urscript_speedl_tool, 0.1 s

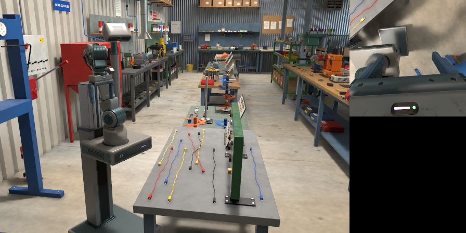R -359 327 1458, 0 100 0, -60 0 -80, 110. Base. Camera 773, 0 28 96, 100 0 0

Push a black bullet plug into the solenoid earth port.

speedl(in_tool([0.151, -0.038, 0.093, -0.05, 0.17, 0.09]), a=5)
rq_move(23)
set_base([0.000, 0.000, 0.00])
